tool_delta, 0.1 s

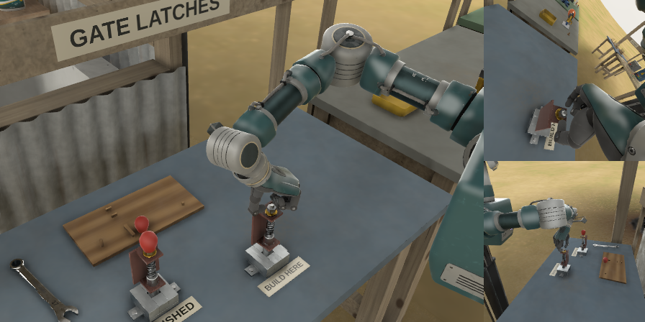R 93 679 715, 0 100 0, 87 0 49, 17, tips 17 25 106, 17 70 108, 6 43 74, -10 40 66, -21 39 60. Base. Camera 837, 3 61 79, 100 -5 0

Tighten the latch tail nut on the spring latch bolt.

R500500500500500500497t500503500i500497500m500500500r500500500l500500500 B500500500
